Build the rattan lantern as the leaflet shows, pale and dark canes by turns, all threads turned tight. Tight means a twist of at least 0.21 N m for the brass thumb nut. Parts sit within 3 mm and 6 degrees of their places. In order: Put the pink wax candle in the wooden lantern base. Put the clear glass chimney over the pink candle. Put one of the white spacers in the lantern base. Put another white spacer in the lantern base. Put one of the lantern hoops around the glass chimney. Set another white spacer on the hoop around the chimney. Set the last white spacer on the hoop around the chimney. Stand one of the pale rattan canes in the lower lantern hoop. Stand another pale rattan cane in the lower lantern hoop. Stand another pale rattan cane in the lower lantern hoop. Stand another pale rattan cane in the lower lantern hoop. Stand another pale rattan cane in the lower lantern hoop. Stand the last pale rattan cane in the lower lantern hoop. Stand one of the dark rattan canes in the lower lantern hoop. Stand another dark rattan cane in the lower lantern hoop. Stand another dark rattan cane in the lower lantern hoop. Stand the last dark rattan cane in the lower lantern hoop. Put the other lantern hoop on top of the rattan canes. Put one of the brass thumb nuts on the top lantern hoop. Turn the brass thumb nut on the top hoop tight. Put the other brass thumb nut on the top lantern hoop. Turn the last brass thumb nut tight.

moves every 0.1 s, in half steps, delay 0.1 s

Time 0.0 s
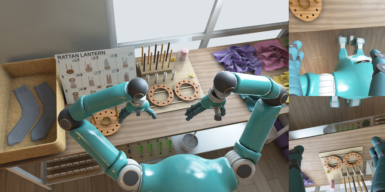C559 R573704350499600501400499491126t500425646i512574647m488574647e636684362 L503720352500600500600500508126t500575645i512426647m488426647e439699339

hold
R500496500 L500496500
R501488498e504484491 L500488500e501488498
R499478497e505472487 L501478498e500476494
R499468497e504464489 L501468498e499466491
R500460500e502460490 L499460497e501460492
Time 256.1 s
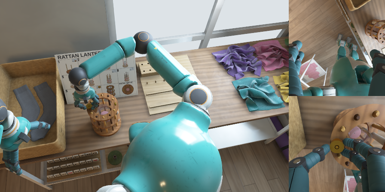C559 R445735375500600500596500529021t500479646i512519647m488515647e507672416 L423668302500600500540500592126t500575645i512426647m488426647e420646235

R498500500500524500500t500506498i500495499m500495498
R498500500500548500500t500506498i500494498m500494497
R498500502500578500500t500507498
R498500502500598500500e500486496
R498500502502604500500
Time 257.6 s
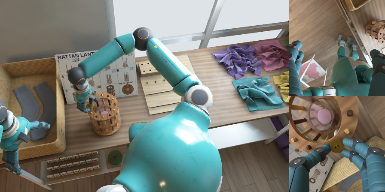C559 R444735377500600501445501416019t500481645i512519646m488514647e507665414 L423668302500600500540500592126t500575645i512426647m488426647e420646235

R504500502500604500500t500508497i500492497m500494498e502482496
R504500502500604500500t500506498i500493498m500495498
R504500500500604500500
R502500500500604500500t500508497i500492497e501482492
R502500500500604500500t500507498i500493498
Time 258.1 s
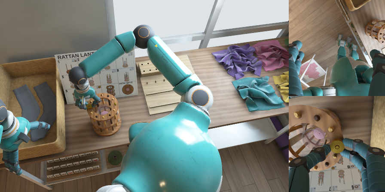C559 R445735377500600501400500499018t500481645i512519646m488514646e507661413 L423668302500600500540500592126t500575645i512426647m488426647e420646235

R502500500502604500500t500506498m500496499
R502500500500606500500t500508498i500493498e501480492
R502500500500604500500t500507498
R502500500500604500500
R500500498502604500500e499476486
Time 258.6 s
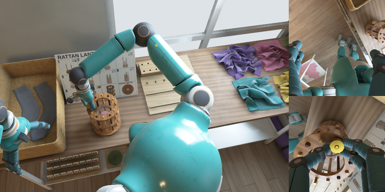C559 R445735376500600500444500583018t500480646i512518646m488513646e507655410 L423668302500600500540500592126t500575645i512426647m488426647e420646235

R500500498502604500500t500510496i500492497m500496498
R500500500500606500500t500511496m500495498
R500500500500606500500e500476484
R498500500500604500500
R498500502502580500500
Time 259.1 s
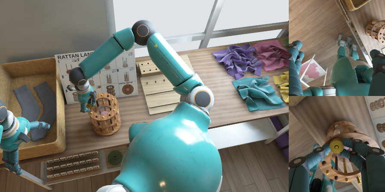C559 R445735375500600500539500592018t500480645i512518646m488513646e507649406 L423668302500600500540500592126t500575645i512426647m488426647e420646235

R500500502502538500500
R500500502500510500500
hold
hold
hold
hold
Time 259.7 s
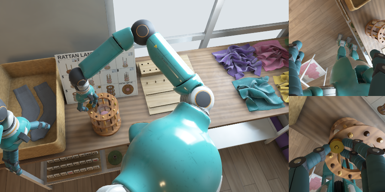C559 R445735375500600500562500578018t500480645i512518646m488513646e506647404 L423668302500600500540500592126t500575645i512426647m488426647e420646235

Rt500508497i500494498m500497499
Rt500503499i500498500m500499500
Rt500499500i500501500m500501500
Rt500498500i500502500m500502500
Rt500497500i500503500m500504500
Rt500497500i500504500m500504500
Ri500502500
Rm500505500
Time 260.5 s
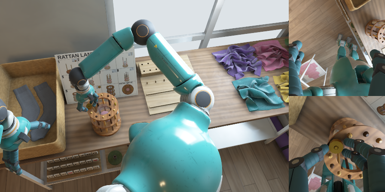C559 R445735376500600500562500578026t500476646i512521646m488517646e506647404 L423668302500600500540500592126t500575645i512426647m488426647e420646235

R500498500500498502500t500501500i500501500m500505500
R498492500500484502500
R496488502500466500500
R496492502500438500500e499510506
R498498500500410500500m500501500e501514510
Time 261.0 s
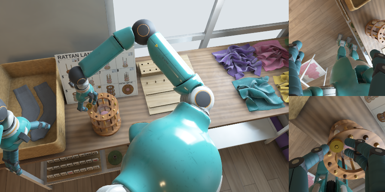C559 R444734376499600500546500589029t500476646i512523646m488522646e507648405 L423668302500600500540500592126t500575645i512426647m488426647e420646235

R500500498500400500500
R502502500500398500500
R500498500500398500500e501518512
R500500500500398500500
R500500500500398500500
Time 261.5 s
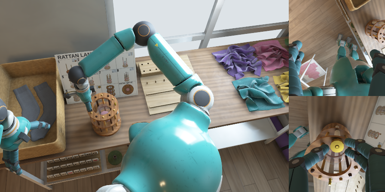C559 R444733376499600500455499589029t500476646i512523646m488523647e507653409 L423668302500600500540500592126t500575645i512426647m488426647e420646235

R500500500500398500500e499518508
R500500500500400500500
R500500498500398500500
R500502500500398500500e499516508
R498500500500398500500
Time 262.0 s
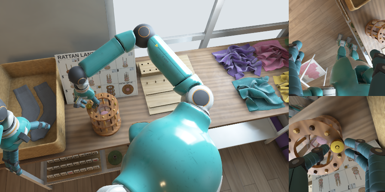C559 R444733376499600500401499514029t500476646i512523646m488523647e507659412 L423668302500600500540500592126t500575645i512426647m488426647e420646235

R500498500500398500500
R500498498500398500500e501514506
R500500500500398500500
R500500500500398500500
R500502498500398500500e500512504
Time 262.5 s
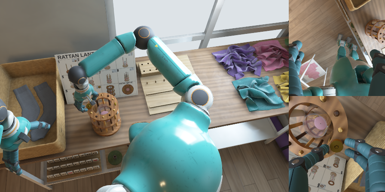C559 R444733376499600500432500426029t500476646i512523646m488523647e507663413 L423668302500600500540500592126t500575645i512426647m488426647e420646235

R500500500500398500500
R498500500500398500500
R500502500500398500500e500512502
R500500500500398502500
R500500500500398500500
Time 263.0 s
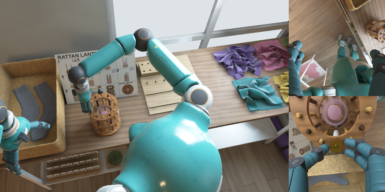C559 R444733376499600500522501403029t500476646i512523646m488523647e507667415 L423668302500600500540500592126t500575645i512426647m488426647e420646235

R500502500500398500500e498510502
R500500500500398500500
R500498500500398500500
R500500498500398500500
R500502500500400502500e500506502
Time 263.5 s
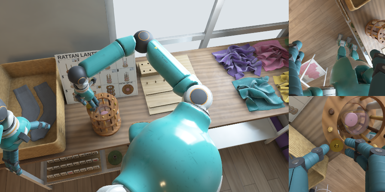C559 R444733376500600500593500463029t500476646i512523646m488523647e507670415 L423668302500600500540500592126t500575645i512426647m488426647e420645235

R500504500500402502500
R500504500502424500500
R500506500500452500500
R500506500500478500500
R500506500500494500500
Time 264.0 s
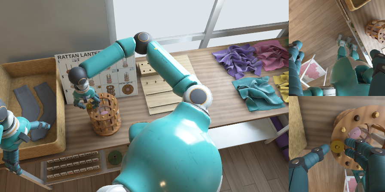C559 R444735376499600500595500530029t500476646i512523646m488523647e507673416 L423668302500600500540500592126t500575645i512426647m488426647e420645235

hold
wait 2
Rt500505500i500496500m500495500
hold
Rt500506500i500496500m500495500
Rt500501500i500496500m500495500
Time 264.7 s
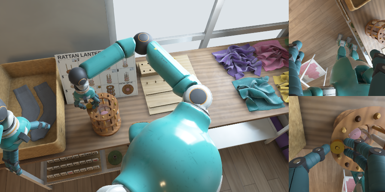C559 R444735376499600500595500531023t500479646i512520646m488520647e507673416 L423668302500600500540500592126t500575645i512426647m488426647e420645235

Ri500501500m500495500
Rt500503499i500499500m500499500
Rt500508498i500496499m500498499
Rt500511496i500493498m500496498
R500500500500508500500t500508497i500495498
R500500500500524500500t500509497i500494498m500495498
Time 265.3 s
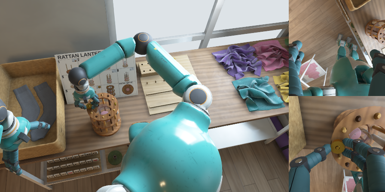C559 R444735376499600500595500530019t500481646i512519647m488517647e507673416 L423668302500600500540500592126t500575645i512426647m488426647e420646235

R500500502500548500500e500490498
R500500502500578500500
R500500502500598500500
R500500502500604500500t500509497i500493498m500495498e500490498
R500500502500606500500
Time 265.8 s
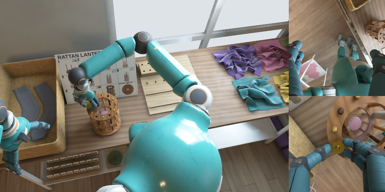C559 R444735376499600500594501466019t500481646i512519646m488517646e507672416 L423668302500600500540500592126t500575645i512426647m488426647e420645235

R500500502500606500500
R502500502500604500500e500486498
R502500502500604500500
R502500502500606500500
R502500502500606500500t500510496i500493498m500494498e500486496
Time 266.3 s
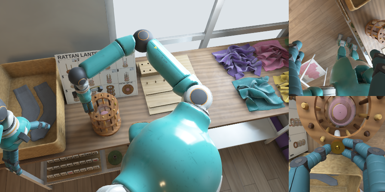C559 R444735377499600501523501403019t500482646i512519646m488517646e507669415 L423668302500600500540500592126t500575645i512426647m488426647e420646235

R502500502500606500500t500511496i500492498
R502500502500604500500m500493498
R502500500500606500500e500484496
R502500500500606500500i500491497
R502500500500606500500
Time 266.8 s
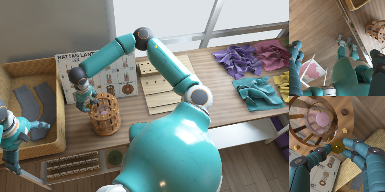C559 R444735377500600501431501428018t500482645i512519647m488516646e507665414 L423668302500600500540500592126t500575645i512426647m488426647e420646235

R502500500500604500500e501484494
R502500500500604500500
R502500500500604500500
R500500500500604500500e501482492
R500500500500604500500
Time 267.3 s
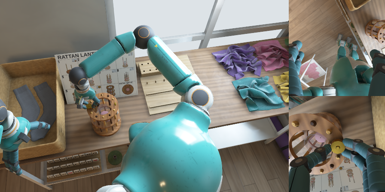C559 R445735377500600501402500518018t500482645i512519646m488516646e507661413 L423668302500600500540500592126t500575645i512426647m488426647e420646235

R500500500502606500500
R500500500502606500500e499480490
R500500500500604500500
R500500502500604500500e501478490
R500500502500606500500
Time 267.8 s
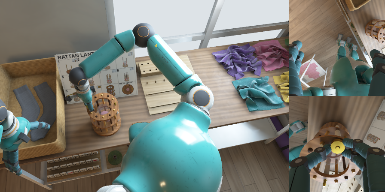C559 R445735376500600500462500592018t500482646i512519646m488516646e507656410 L423668302500600500540500592126t500575645i512426647m488426647e420645235

R500500502500604500500
R500500502500604500500e499476486
R500500502502606500500
R500500502502582500500
R502500502500538500500
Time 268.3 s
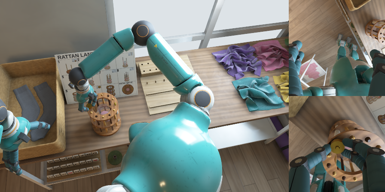C559 R444735376500600500555500584018t500481646i512518646m488516646e507650406 L423668302500600500540500592126t500575645i512426647m488426647e420646235

hold
R502500502
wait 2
Rm500495498
Rt500505498i500496499m500498499
R502498502500494500500t500499500i500501500m500501500
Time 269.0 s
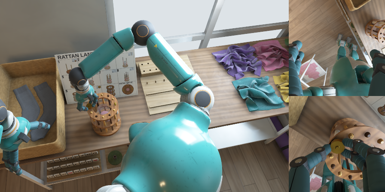C559 R444735376499600500562500578018t500481646i512518646m488516646e507649406 L423668302500600500540500592126t500575645i512426647m488426647e420646235

R500492504500482500500t500498500i500502500m500502500
R498486504502468500500t500498500i500503500m500503500
R498490502502438500500t500498500i500504500m500504500
R500496498500412500500t500498500i500502500e501514510
R500500498498400500500i500501500m500503500
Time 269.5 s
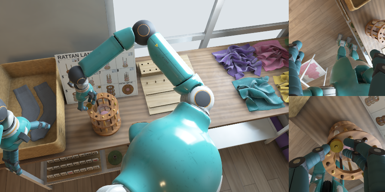C559 R444733376499600501539499592025t500478646i512521646m488519646e507651407 L423668302500600500540500592126t500575645i512426647m488426647e420646235

R500500500500398500500m500503500
R500502500500398500500i500501500e499518510
R500500498500398500500
R500500500500398500500
R500500500500398500500e501518508
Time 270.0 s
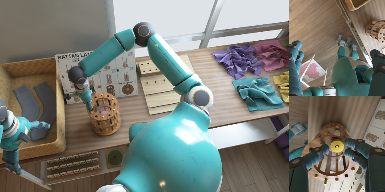C559 R444733376499600500447499585029t500476646i512523646m488523646e507656410 L423668302500600500540500592126t500575645i512426647m488426647e420646235

R500500500500398500500
R500498498500396500500
R500502500500398500500e497516506
R498500500500398500500
R500500500500398500500
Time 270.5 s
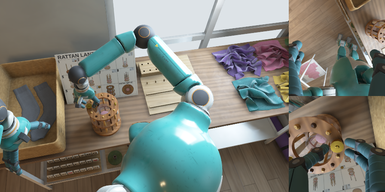C559 R444733376499600500400499504030t500476646i512523646m488523646e507661413 L423668302500600500540500592126t500575645i512426647m488426647e420646235

R500500498500396500500e500514504
R500500498500398500500
R500500500500398500500
R500502500500398500500e500512504
R500500500500398500500
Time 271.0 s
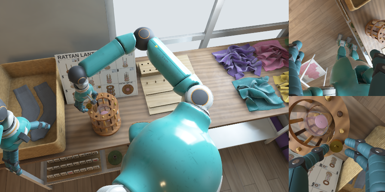C559 R444733376500600500440500420030t500476646i512523646m488523646e507665414 L423668302500600500540500592126t500575645i512426647m488426647e420645235

R500498500500398500500
R500500500500396500500e500510504
R500500500500398502500
R500500500500398502500
R500500500502398500500e500508500
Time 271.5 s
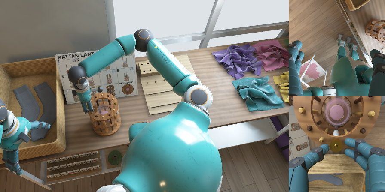C559 R444733376499600500532500405030t500476646i512523646m488523646e507669415 L423668302500600500540500592126t500575645i512426647m488426647e420646235

R500500500502398500500
R500500500500398500500
R500502500500398500500e498510502
R498502500500398500500
R500502500500404500500
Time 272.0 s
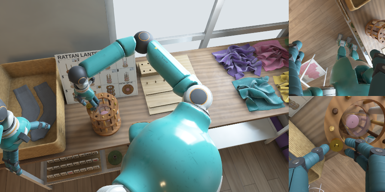C559 R444733376499600500596501474030t500476646i512523646m488523646e507672416 L423668302500600500540500592126t500575645i512426647m488426647e420646235

R500504500500426500500
R500506500500452500500e500502500
R500508500500476500500
R500508500
hold
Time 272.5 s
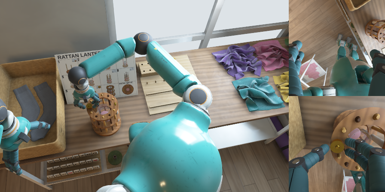C559 R444735376500600500595500532030t500476646i512523646m488523646e507673416 L423668302500600500540500592126t500575645i512426647m488426647e420645235

hold
hold
Rt500507499i500495500m500496500
hold
Rm500496500
Rt500500499i500495500m500496500
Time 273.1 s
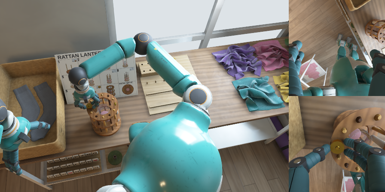C559 R444735376500600500595500532023t500480646i512520647m488520646e507674416 L423668302500600500540500592126t500575645i512426647m488426647e420646235

Rt500499500i500500499m500496501
Ri500501500m500496500
Rt500501500i500498500m500500499
Rt500513495i500489497m500492497
Rt500520492i500484495m500487495
Rt500517493i500487495m500489496
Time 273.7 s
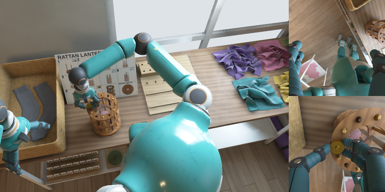C559 R444735376500600500595500532019t500481645i512518647m488516646e507674416 L423668302500600500540500592126t500575645i512426647m488426647e420646235

R500500500500508500500t500519492i500485494m500487495
R500500500500524500500t500522490i500482493m500485494
R500500500500550500500
R500500500500580500500m500485494
R500500502500598500500e500488498
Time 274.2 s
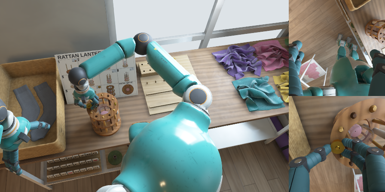C559 R444736376500600500600500505017t500482645i512517646m488515646e507674416 L423668302500600500540500592126t500575645i512426647m488426647e420646235

R500500502500604500500
R500500502500606500500
R500500502500606500500t500524488i500481492m500484493e500488498
R500500502500606500500
R502500502500604500500
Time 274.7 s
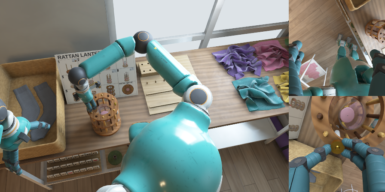C559 R444736377499600501559501419017t500482645i512517646m488515646e507671415 L423668302500600500540500592126t500575645i512426647m488426647e420646235

R502498502500604500500t500523489e502486498
R502500502500606500500
R502500500502606500500t500526487i500478491m500482492
R502500500500606500500t500527486i500477490m500481491e500484496
R502500500500604500500
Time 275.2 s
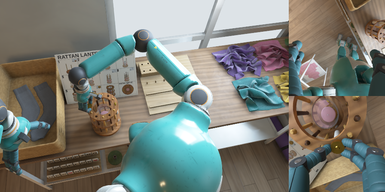C559 R444736377500600501464501407017t500482645i512517646m488515646e507668415 L423668302500600500540500592126t500575645i512426647m488426647e420646235

R502498500500606500500t500529485i500476489m500480491
R502500500500606500500
R502500500500604500500e501482494
R502500500500596500500t500528485
R502502500500580500500
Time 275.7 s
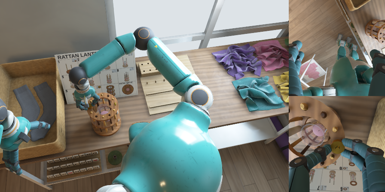C559 R445736377500600501402500478016t500482645i512517646m488514645e507664414 L423668302500600500540500592126t500575645i512426647m488426647e420646235

R502502500500568500500
R500502500500566500500
R500504500500564498500e497488494
R500504500500564498500
R500504500500564500500
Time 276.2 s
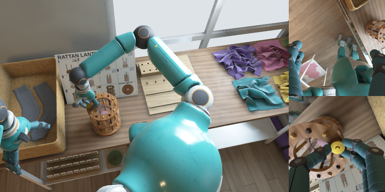C559 R445736377500600500409500542016t500482644i512517646m488514645e507662413 L423668302500600500540500592126t500575645i512426647m488426647e420646235

R500504500500564500500
R500504500500566500500
R500504500500566500500e499488492
R500504502500564498500
R500504502500564498500
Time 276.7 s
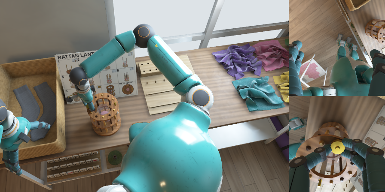C559 R445736376499600500449499586016t500482645i512517646m488514645e507659412 L423668302500600500540500592126t500575645i512426647m488426647e420646235

R500504502500566500500
R500504502500566500500e499486494
R500504502500564500500
R500504502500564500500
R500504502500550500500i500474488
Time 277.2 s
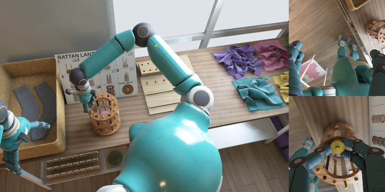C559 R445736376500600500507500600016t500483644i512518646m488513645e507656410 L423668302500600500540500592126t500575645i512426647m488426647e420646235

R498504502500526500500t500528485i500472487m500486494
Rm500490495
R498502504
hold
hold
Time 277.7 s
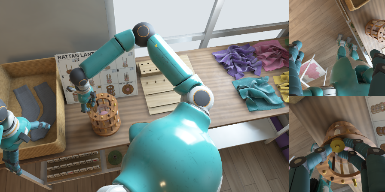C559 R445736376499600500524500597013t500483644i512519646m488509643e507655410 L423668302500600500540500592126t500575645i512426647m488426647e420646235

hold
Rt500526486m500491496
R498500504500498500500t500513494i500486495m500495498
R498498502500496500500t500499500i500500501m500501500
R498496502500494500500t500499500i500501500m500501500
R498492504t500498500i500503500m500503500
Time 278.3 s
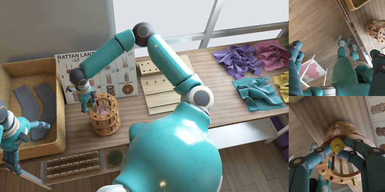C559 R445736376500600500523500597017t500481644i512520647m488510644e507655410 L423668302500600500540500592126t500575645i512426647m488426647e420646235

R500470504500502500500
R507444509500504500500
R526436527500500500500i500500499m500504501e543462514
R546442547500492500500t500499501i500499500m500507502
R562464562500488500500t500498501m500508502
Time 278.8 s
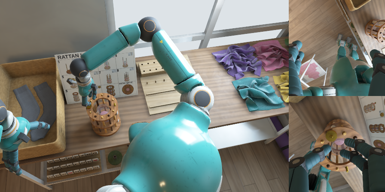C559 R449724380499600500522500597021t500480644i512522646m488514644e512650411 L423668302500600500540500592126t500575645i512426647m488426647e420646235

R571490573500486498500t500498501
R573504577500484498500m500504501
R573506575500486500500e587506540
R573506573500486500500t500499500e587504532
R573506573500486498500e588510528
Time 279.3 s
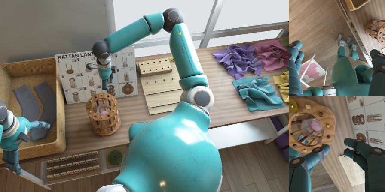C559 R469722400499600500509500600026t500478645i512522647m488521646e535649423 L423668302500600500540500592126t500575645i512426647m488426647e420646235

R573506575500486498500e588512522
R573506575500486500500
R573506575500484500500
R573506575500484498500
R573506575502486498500
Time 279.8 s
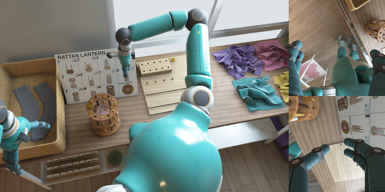C559 R489724421499600500495500600027t500477645i512522647m488521646e560652429 L423668302500600500540500592126t500575645i512426647m488426647e420646235

R573506575502486500500
R573506575500486500500
R573506573500486500500
R573506575500486498500
R571506575500486498500
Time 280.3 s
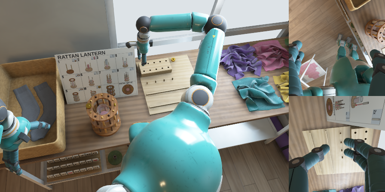C559 R510726441499600500482500598027t500477645i512522647m488521646e581658428 L423668302500600500540500592126t500575645i512426647m488426647e420646235

R571506575502486500500
R573506573502484500500
R573506575500484500500
R571504575500486500500
R573506575500486498500
